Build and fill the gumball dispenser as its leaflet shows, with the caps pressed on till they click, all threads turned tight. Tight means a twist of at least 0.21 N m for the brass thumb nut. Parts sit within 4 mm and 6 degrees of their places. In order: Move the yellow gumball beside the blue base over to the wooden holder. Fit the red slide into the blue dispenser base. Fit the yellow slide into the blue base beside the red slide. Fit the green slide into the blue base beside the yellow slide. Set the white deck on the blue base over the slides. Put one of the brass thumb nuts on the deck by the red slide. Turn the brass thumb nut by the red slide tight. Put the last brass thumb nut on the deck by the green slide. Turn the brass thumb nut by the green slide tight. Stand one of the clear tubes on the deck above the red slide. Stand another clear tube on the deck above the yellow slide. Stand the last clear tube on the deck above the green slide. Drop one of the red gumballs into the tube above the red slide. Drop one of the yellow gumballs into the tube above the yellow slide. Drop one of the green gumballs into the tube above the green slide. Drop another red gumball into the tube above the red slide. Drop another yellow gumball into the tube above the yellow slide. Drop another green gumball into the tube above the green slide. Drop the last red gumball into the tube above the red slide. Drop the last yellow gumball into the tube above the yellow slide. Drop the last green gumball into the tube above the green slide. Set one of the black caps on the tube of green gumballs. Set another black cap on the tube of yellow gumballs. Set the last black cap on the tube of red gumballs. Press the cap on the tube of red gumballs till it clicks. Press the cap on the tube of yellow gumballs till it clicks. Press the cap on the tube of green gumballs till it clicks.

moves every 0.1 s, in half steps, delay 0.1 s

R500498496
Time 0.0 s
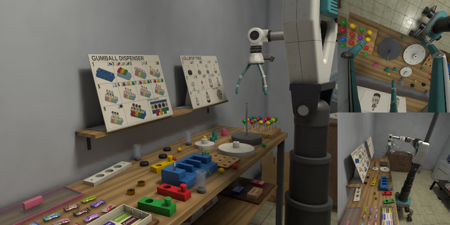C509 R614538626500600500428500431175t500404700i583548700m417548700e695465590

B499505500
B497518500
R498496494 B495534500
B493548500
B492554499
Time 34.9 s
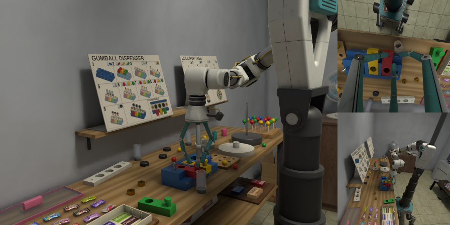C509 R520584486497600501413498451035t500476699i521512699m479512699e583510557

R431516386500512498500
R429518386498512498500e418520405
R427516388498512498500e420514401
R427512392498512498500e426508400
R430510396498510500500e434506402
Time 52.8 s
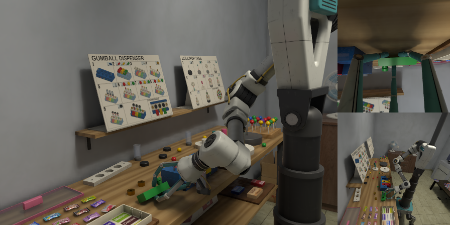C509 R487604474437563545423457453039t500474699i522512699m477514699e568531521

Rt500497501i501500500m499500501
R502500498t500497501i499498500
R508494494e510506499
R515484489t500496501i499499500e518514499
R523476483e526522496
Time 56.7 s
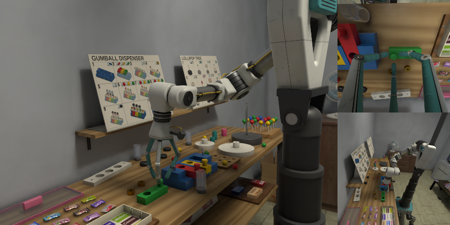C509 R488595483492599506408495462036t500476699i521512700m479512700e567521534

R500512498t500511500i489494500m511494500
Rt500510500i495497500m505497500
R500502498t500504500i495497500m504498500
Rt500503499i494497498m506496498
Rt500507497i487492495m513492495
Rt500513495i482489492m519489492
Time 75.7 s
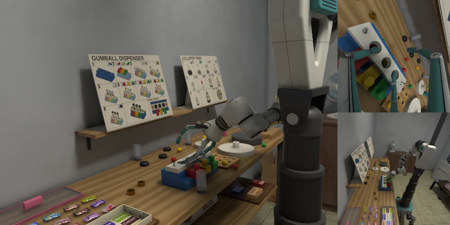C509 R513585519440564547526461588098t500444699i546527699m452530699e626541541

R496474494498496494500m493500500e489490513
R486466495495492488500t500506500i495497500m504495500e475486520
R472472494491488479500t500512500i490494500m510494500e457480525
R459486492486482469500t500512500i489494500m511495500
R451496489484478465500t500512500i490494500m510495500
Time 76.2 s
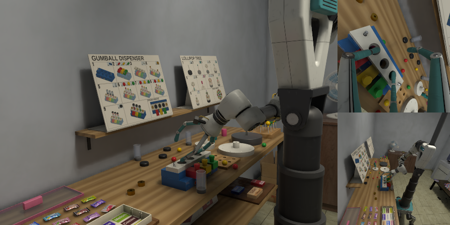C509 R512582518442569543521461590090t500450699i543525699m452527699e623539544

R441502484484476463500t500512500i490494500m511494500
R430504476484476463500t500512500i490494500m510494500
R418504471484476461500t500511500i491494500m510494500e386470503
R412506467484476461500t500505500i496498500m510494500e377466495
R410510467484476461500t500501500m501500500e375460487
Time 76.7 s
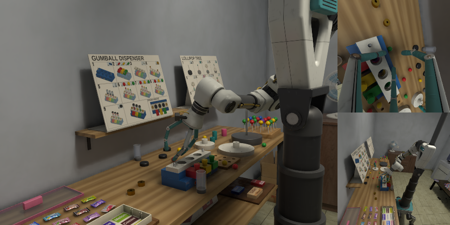C509 R500584514457586526496469595054t500469699i527516699m467519699e604535546

R408514465482478463500t500505499i493496499m505497499e378460475
R408520465482478463500t500502500i498499500m502499500
R408528465482476463500m504498500
R412536467484476463500t500499500i501500500m501500500
R416544469484478465500t500499500i501501500m502499500
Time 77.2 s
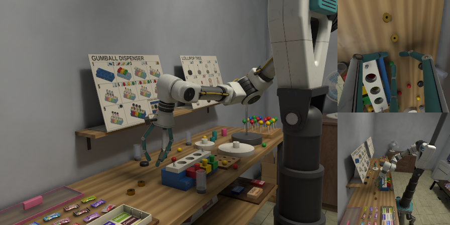C509 R482588506480598510473485595042t500474699i522513699m474515699e578526539

R430548472486482471500
R451548481491488481500
R473540490495492490500
hold
R498510498
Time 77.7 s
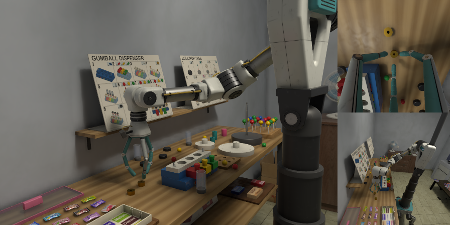C509 R470598500500600500460500592042t500473699i523514699m476514699e559519525

R500502498500500500500
hold
hold
hold
hold
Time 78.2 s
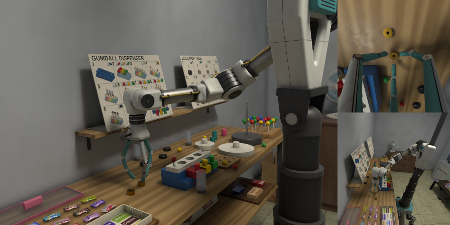C509 R469600500500600500459500591042t500473699i523514699m476514699e558519524

R502510500
R504520500500502502500
R504530500
R502530498t500502500i499499500m502499500
R500522498t500507500i494496500m506496500
R500512498t500511500i491494500m509494500
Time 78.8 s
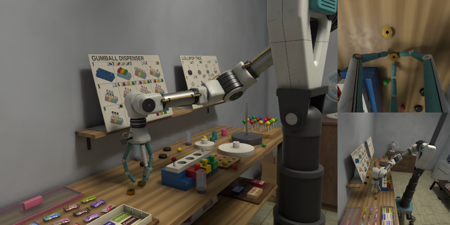C509 R470604501500600500460500592041t500473699i523514699m477514699e559521523

Rt500511500i491494500m509494500
Rt500502499i497498499m504498499
Rt500506498i491495497m508495497
R500500498t500511495i484491493m515491493
Rt500513495i482490493m517490493
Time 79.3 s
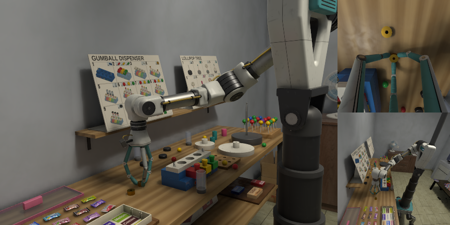C509 R470606501499600500460500592024t500482699i516509699m484509699e559521522

hold
Ri484491494m516491494
Rt500512497
hold
hold
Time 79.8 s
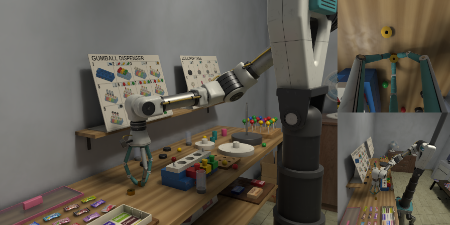C509 R470606501499600500460500592022t500483698i515509699m485509698e559521522

R504474498e499490514
R512450497e504486528
R534426498e523492549
R562416496e544502561
R589410489e560510567
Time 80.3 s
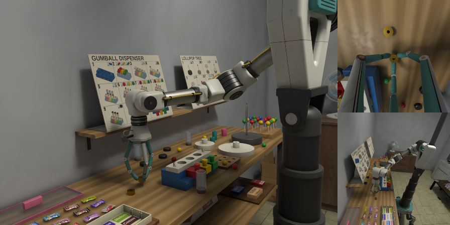C509 R471600501499600500460500592022t500483698i515509699m485509698e560520526

R605410482e566514564
R615418477e567516554
R615432475e561504554
R595462480e547492551
R569490486e532490538
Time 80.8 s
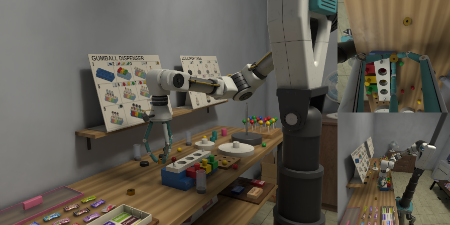C509 R494581497498600500460499592022t500483698i515509699m485509698e576522542

R538506492
R516506493
hold
R500500496500500498500
hold
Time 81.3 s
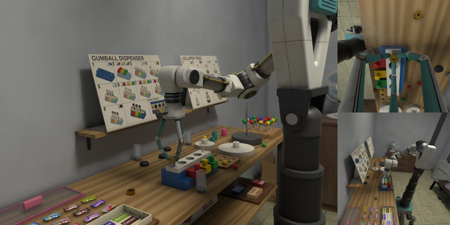C509 R501582496499600500460500592022t500483698i515509699m485509698e579522545

hold
hold
Rt500511497i483490494m516490494
hold
hold
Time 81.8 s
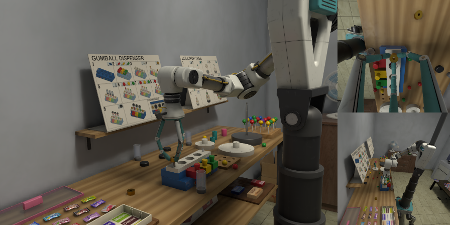C509 R501582496500600500460500592022t500483698i515509699m485509698e578522545

R502502496
R502504494502500500500
R502508494
R500508496502492500500
R500506498500454500500
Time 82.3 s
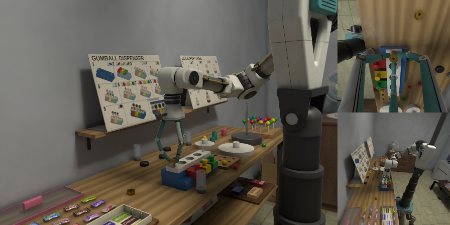C509 R501583496500600500460500592022t500482698i515509699m485508698e578522544

R500502498500412500500
R500498498500378500500e486448537
R500498496500364500500
R502498496500360500500
R502498498500360500500
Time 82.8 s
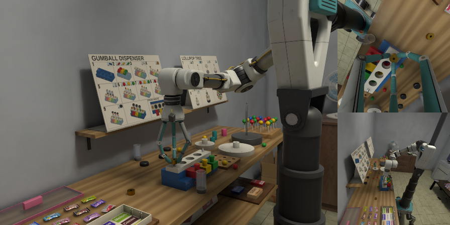C509 R501584496499600501411499545022t500483698i515509699m485508698e576516549

R504498498498360500500
R502498498498360500500e485442525
R502498498500360498500
R502498498500360500500
R502498500500360500500
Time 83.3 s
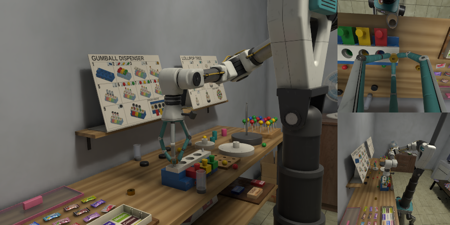C509 R502584496499600500415499448022t500483698i515509699m484508699e573504554

R500498500500360500500i485489493
R500498500500360500500
R500498500500360500500
R500498500500360500500e480450507
R498496500500360500500
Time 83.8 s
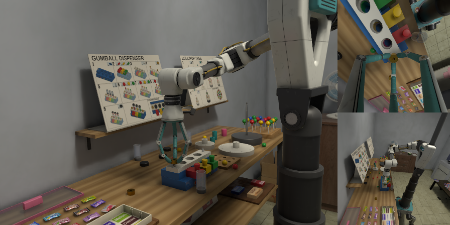C509 R501584496500600499509499400022t500483698i515508698m484508699e569493557

R498496498500360500500
R498496498500360500500
R498498496500360500500
R498498496500360502500
R500498496500360502500e482462495
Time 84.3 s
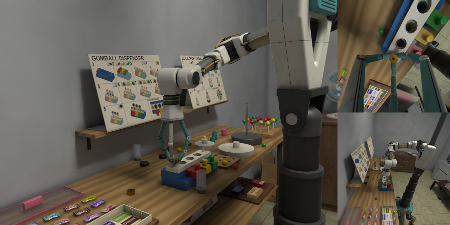C509 R501584496501600499584499446022t500482698i515508698m485508699e565485557

R500496496500360502500
R500498494500360500500
R500498494500368500500
R500498496500406500500
hold
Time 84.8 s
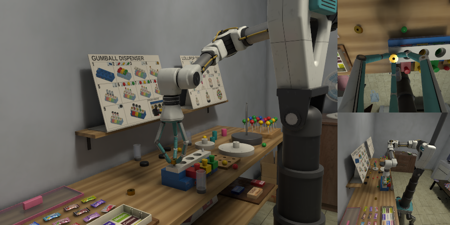C509 R501584496501600500591499541022t500483698i516508698m485508698e562478556

R500498496500482500500
R500498496t500512496i483491494m515490494
hold
hold
hold
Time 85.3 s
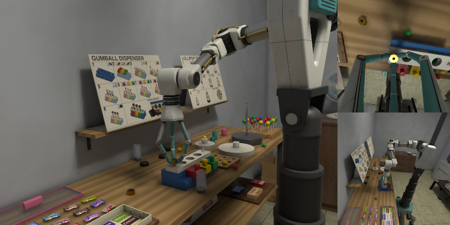C509 R501584496501600500585499553022t500483698i515508698m485508699e561477555

R502502498t500513496i482489493m517489493
R502506498
R502510500
R500510500502508500500
R500506498502544500500
R500502496500586500500e508518504
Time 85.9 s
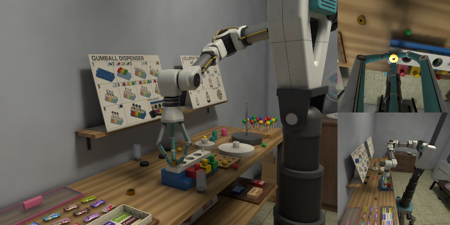C509 R501585496501600500585499553022t500483698i515508698m485508698e562478555

R500500498500618500500
R502500498500632500500
R500500498502634500500
R500500498502636500500
R500500498500636500500
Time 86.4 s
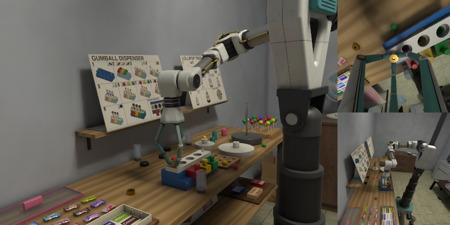C509 R501586496501600500598499479022t500483698i515508698m485508698e564483556

R502498498500636500500
R502500498500636500500
R502500498500636500500i481491493e516540497
R500500498500638500500
R502498498500636500500
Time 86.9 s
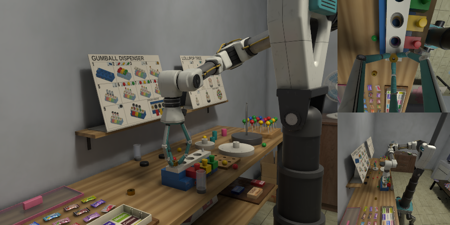C509 R501586496500600499528499404022t500483698i515508698m485508698e568493556

R500498498500636500500
R500498498500636498500t500508498i488494496m511492496
R500500498500638498500
R500500498500638500500e517546487
R502500498502636500500
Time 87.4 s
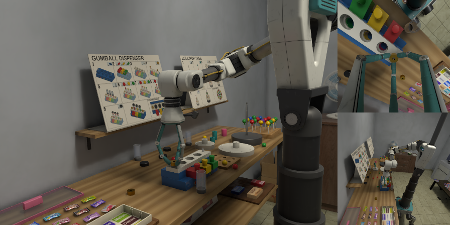C509 R501586496500600499443499418022t500482698i515509699m485508699e572502555

R502498498502636500500i487493495m512491495
R500500496500636500500t500510497i485492494m513490494
R500500496500636500500t500511496i483490493m515489493e519550479
R500500496500636500500t500512496i482490493m516489493
R500498498500636500500t500513496i481490493m517488493
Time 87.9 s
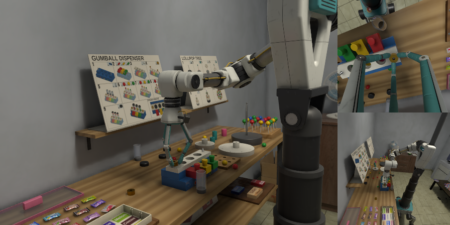C509 R501586496500600500401500512022t500483698i515508698m485508698e576514550

R500498498500636500500
R500498498502636500500e516552465
R500498496502636500500t500510497i485492494m514490495
R500500496502636500500t500508498i488494496m510493496
R500500496500636500500t500503499i496498499m503497499e510534471
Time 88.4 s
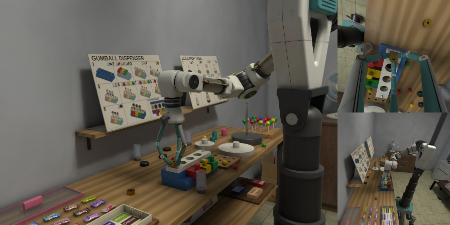C509 R501586496500600500455500589022t500483698i515508698m485508698e580525542

R500500498500628500500t500499500i501500500m499500500e507524480
R500498498502590500500i501500500m499500500
R500500498502544500500t500498500i501501500m498501500
R500498496502508500500t500498500i501502500
R500498498500484500500
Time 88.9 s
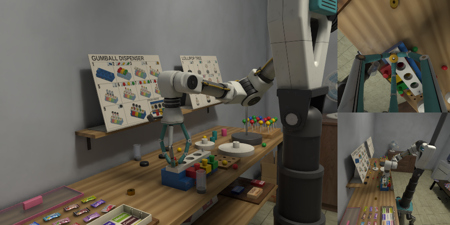C509 R501586496500600500521499598027t500480699i518509699m483510699e580529539

R500498498500446500500i501501500m499500500
R500498498500406500500t500499500i502501500m498501500e490458537
R500498496500374500500t500498500
R500498498500362500500t500498501i502501501m498502501
R500498498500360500500
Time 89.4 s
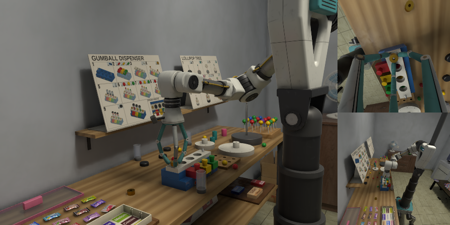C509 R501586496500600501477499597031t500478699i519511699m481511699e579523543

R502498498500360500500e484440539
R502498498500360500500
R500498498500358500500
R500498498498358498500e487458523
R500498498500358498500
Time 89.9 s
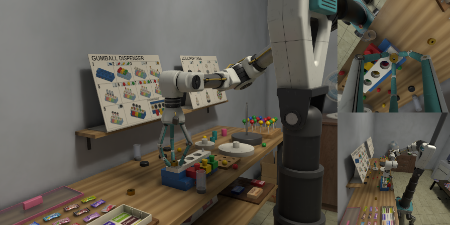C509 R501586496499600501405499532034t500477700i521512700m480512700e575512551

R500498498500360498500
R500498498500358500500
R500498496500358500500
R500498496500358500500
R500498498500360500500e481446511
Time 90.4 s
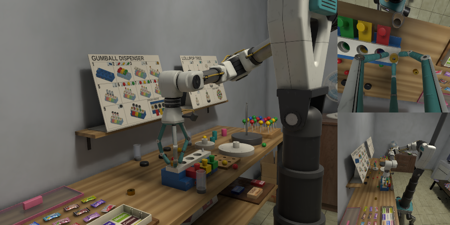C509 R501586496500600500424499436034t500477700i521512700m480512700e572503554

R500498498500360500500
R500498498500360500500
R500498496500358500500
R500498496500358500500
R500498498500358500500
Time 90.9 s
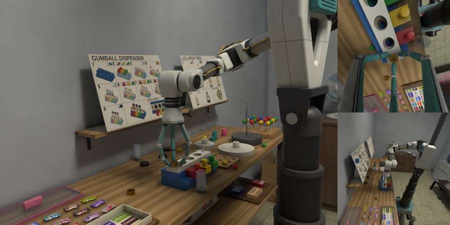C509 R501586496500600499515499401034t500477700i521512700m480512700e568492556

R500498498500358500500
R500498498500358500500
R500498498500358500500e480456497
R500498496500358500500
R500498496500360500500
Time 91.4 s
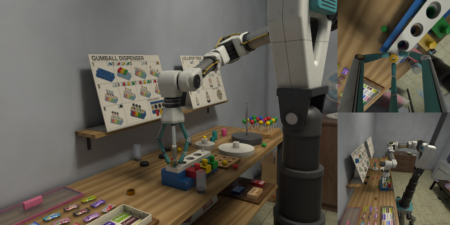C509 R501586496500600500592499461034t500477700i521512700m480512700e564484556

R500498496500360500500
R502498498500360500500e479452491
R500498498500366500500t500503500i497499500m503498500
R500498498500406500500t500505500i495497500m505497500
R500498498500454500500t500505500i495497500
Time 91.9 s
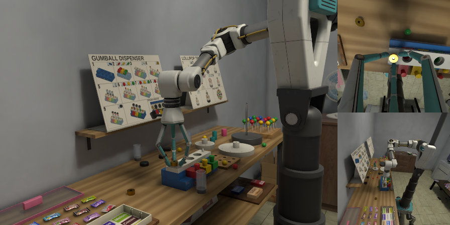C509 R501586496500600500582500558033t500477700i520511700m480512700e560474555

R500498498t500505500i495497500m505497500
Rt500502499i498499499m502499499
Rt500508497i490495496m510495496
R500498498500502500500t500514495i483490493m517490493
R500498498t500517494i478487491m521488491
Rm520488492
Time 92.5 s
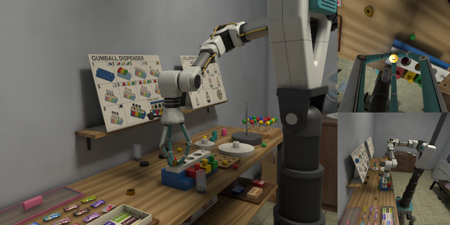C509 R501586496500600500569500573023t500482699i516509699m485509699e560473554

R500498498500526500500i479489492m519488492e500500500
R500498498502568500500
R500498498502610500500
R500498498500632500500
R500498498500640500500
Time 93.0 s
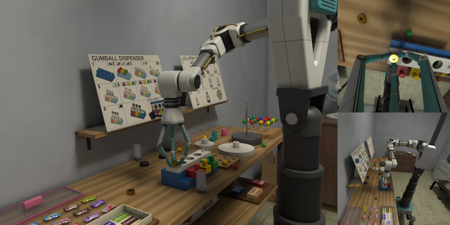C509 R501586496501600500587499549022t500483699i515509699m486509699e560474554

R500498498500642500500
R502498498502642500500e514532505
R502496498500642500500
R502498498500642500500
R502498498500642500500
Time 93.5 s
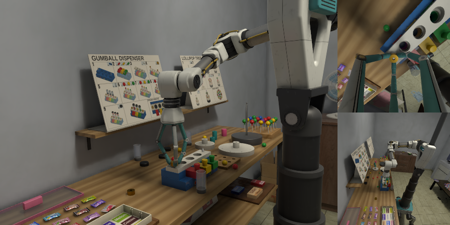C509 R501586496500600500587499452022t500483699i515509699m485509699e563482556

R502498498500642500500
R502498498502642500500e514536499
R502498498500642500500
R500498498500642500500
R500498498500642500500i480487492
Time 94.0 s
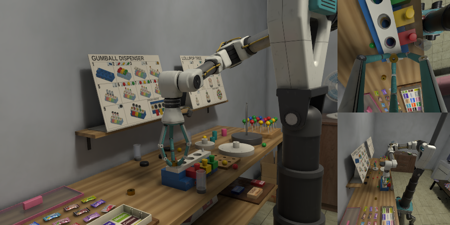C509 R501586496500600499504499400022t500483698i515509699m485509699e567490556

R500498496500642498500
R500498496500642498500
R502496496500642500500e517544491
R502496498502642500500
R502498496502642500500
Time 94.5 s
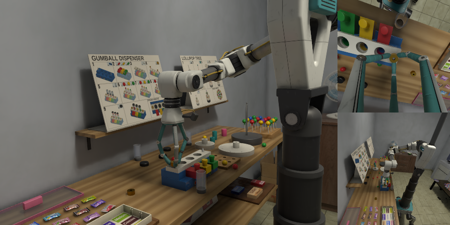C509 R501586496500600499417499445022t500483698i515509699m485509699e571501555

R500498496500642500500
R500498496500642500500
R500498498500642500500e519550479
R500498496500642500500
R500496496502642500500
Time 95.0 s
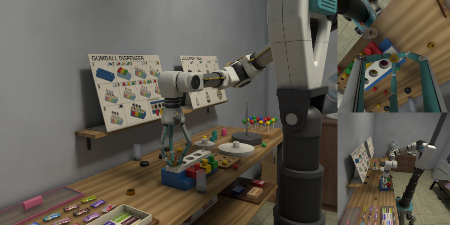C509 R501586496500600500410500543022t500483698i515509699m486509699e575512551

R500498496502642500500
R500498498502642500500t500507498i489494496m510493496e516554463
R500498498500642500500t500499500i500499500m500499500
R500498498500616500500i501500500m499500500
Rt500499500i501501500m499501500
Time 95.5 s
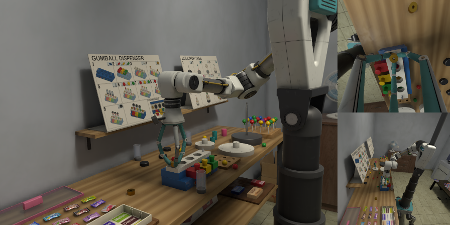C509 R501586496500600500490500599023t500482699i516509700m485509699e579523544

R500498496502524500500t500499500i501502500m498501500
R500498498502498500500t500498500i501502500m498501500
R500498498502466500500t500497500i502502500m498501500
R500498498500426500500t500498500i503501500m498501500e490464531
R500498498500388500500i502501500m498501500
